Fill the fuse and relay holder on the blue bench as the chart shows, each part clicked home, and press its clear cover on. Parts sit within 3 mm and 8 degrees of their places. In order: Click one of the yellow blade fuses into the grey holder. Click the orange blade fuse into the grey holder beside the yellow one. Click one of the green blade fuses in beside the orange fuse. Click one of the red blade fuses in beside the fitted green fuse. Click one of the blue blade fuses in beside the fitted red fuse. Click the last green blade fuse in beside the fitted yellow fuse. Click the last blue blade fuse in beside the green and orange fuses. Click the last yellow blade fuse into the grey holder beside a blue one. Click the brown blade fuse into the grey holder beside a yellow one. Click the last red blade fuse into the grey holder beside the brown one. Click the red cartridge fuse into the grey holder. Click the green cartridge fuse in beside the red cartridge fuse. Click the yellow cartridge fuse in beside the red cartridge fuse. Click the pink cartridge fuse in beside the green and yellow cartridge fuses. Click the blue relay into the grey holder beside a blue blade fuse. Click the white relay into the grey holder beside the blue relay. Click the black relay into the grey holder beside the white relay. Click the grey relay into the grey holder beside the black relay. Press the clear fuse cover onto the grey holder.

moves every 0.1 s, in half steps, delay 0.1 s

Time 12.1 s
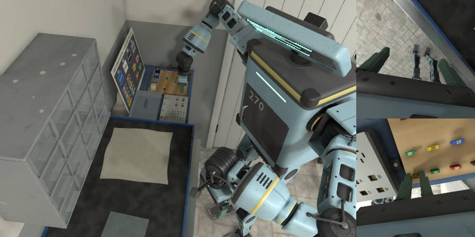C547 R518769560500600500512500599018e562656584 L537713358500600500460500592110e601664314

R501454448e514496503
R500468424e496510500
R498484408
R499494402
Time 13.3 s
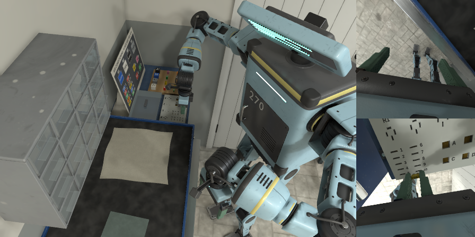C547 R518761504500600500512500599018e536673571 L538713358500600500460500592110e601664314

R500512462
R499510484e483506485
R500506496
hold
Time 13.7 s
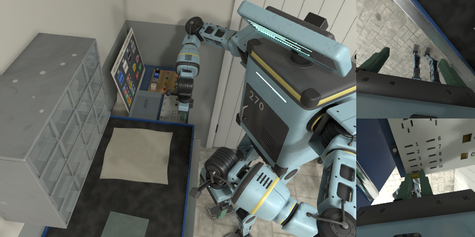C547 R518763498500600500512500599018e532676567 L538713358500600500460500592110e601664314

hold
hold
R500504498
R500508498
R500508498
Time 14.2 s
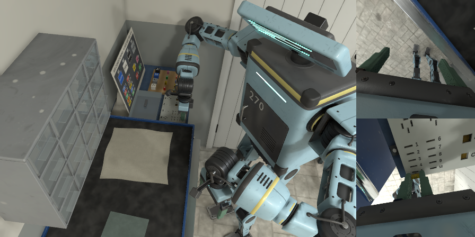C547 R518764498500600500512500599018e532676567 L538713358500600500460500592110e601664314

R500508500
R500510500
R500512500
R500512500
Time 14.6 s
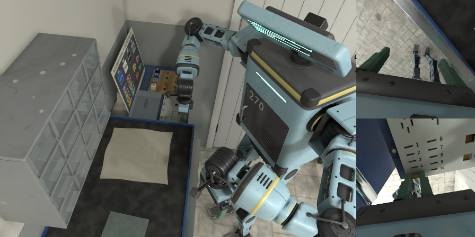C547 R518766498500600500512500599018e531677566 L538713358500600500460500592110e601664314

R500514502
R500518502
R500520502
hold
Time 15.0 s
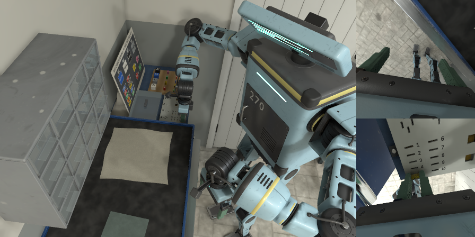C547 R518767498500600499512501599018e531678566 L538713358500600500460500592110e601664314

hold
R500506502
R500498502
hold
hold
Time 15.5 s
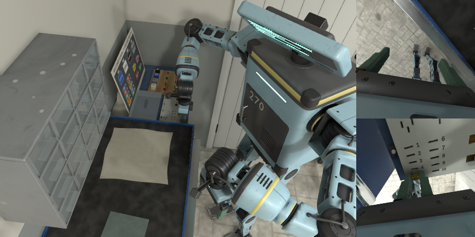C547 R518767498500600499512501599018e531678566 L538713358500600500460500592110e601664314

hold
hold
R500498502502500500510
hold
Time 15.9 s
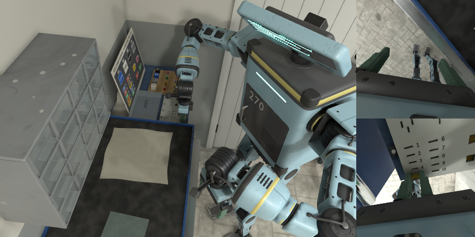C547 R518767498500600499512501599018e531678566 L538713358500600500460500592110e601664314

hold
hold
R500498500
R500484502
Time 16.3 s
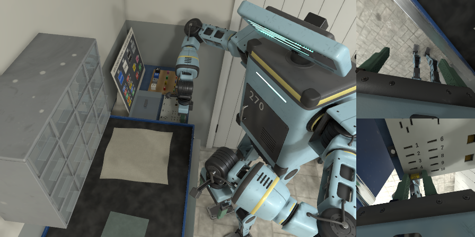C547 R518767498500600500512500599028e531678566 L538713358500600500460500592110e601664314

R500468510
R498470540
R495482572
R493492596
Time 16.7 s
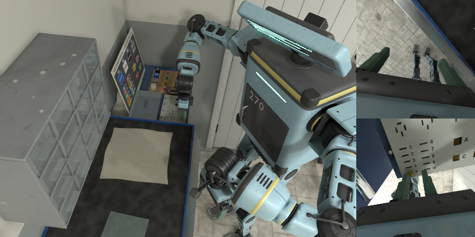C547 R517761507500600500512500599028e538672572 L538713358500600500460500592110e601664314

R491496607500500500503
R491500609
R491500609
R491500609
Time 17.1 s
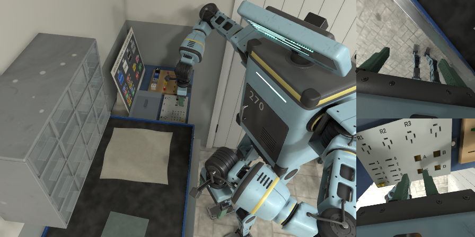C547 R516761530500600500512500599031e553662581 L538713358500600500460500592110e601664314

R491500609e559472521
R491502611e551476516
R491502609e539474510
R493502608e530478507
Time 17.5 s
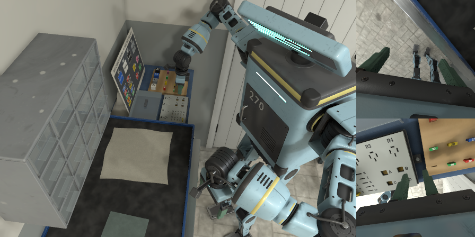C547 R514761554500600500512500599031e563656585 L538713358500600500460500592110e601664314

R491500609e530486507
R491500611
R491500611
R491502609
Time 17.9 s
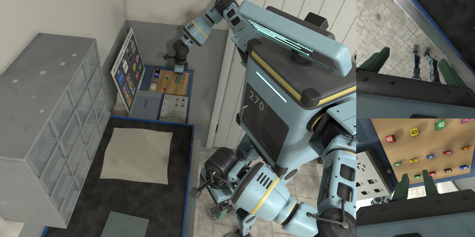C547 R512761577500600500512500599031e568653586 L538713358500600500460500592110e601664314

R491502609
R491508601
R494516590
R495524562
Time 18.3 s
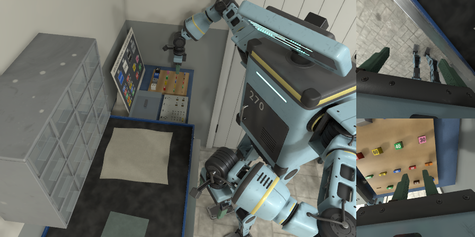C547 R511763599500600499512501599031e566656585 L538713358500600500460500592110e601664314

R496528536
R497520514
R500508504
hold
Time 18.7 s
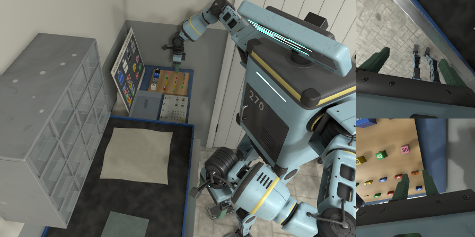C547 R510767604499600500512500599031e563658585 L538713358500600500460500592110e601664314

hold
hold
hold
R500510498500500498500
R502520496
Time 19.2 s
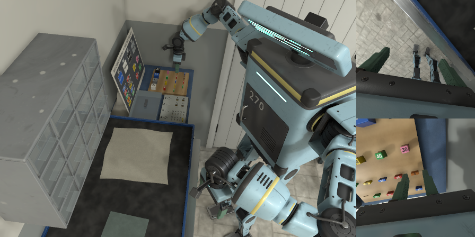C547 R511767604499600500512500599031e563659585 L538713358500600500460500592110e601664314

R502522498
R502516498
R500510500
R500506500
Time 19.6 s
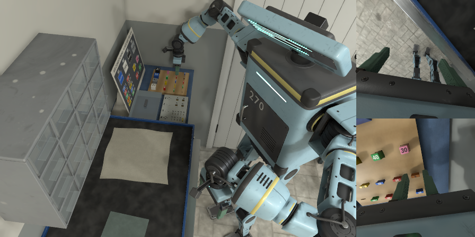C547 R511771603500600500512500599031e560660584 L538713358500600500460500592110e601664314

hold
hold
R500500500500500500469
hold
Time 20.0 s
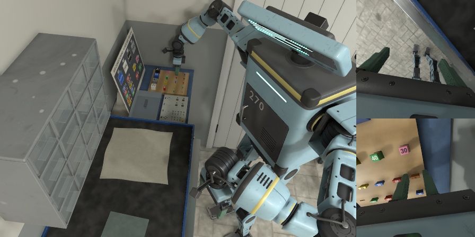C547 R511771603500600500512500599031e560660584 L538713358500600500460500592110e601664314

hold
hold
R500498500
R500480498
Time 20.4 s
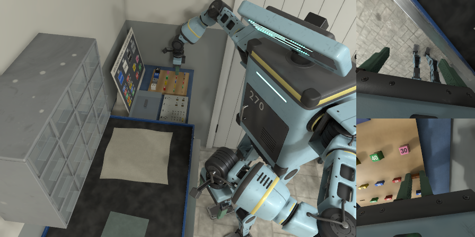C547 R511771603500600500512500599018e560660584 L538713358500600500460500592110e601664314

R500460490e532484508
R500454464e543480510
R503458434e532474506
R504472410e520476503
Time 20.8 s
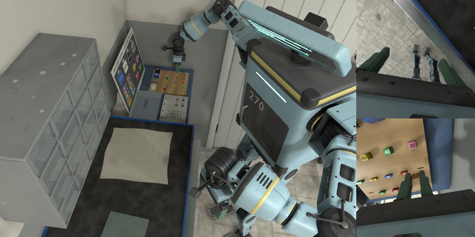C547 R511762596500600500512500599018e567656586 L538713358500600500460500592110e601664314

R505488398
R503498392
R505500392
R505500390
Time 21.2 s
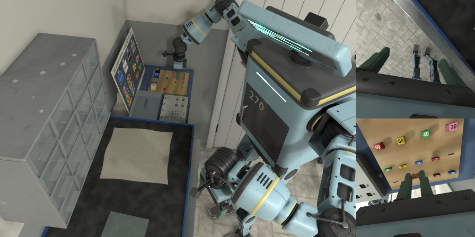C547 R512761573500600500512500599018e567654585 L538713358500600500460500592110e601664314

R505500390
R505500394
R505500394
R505500394
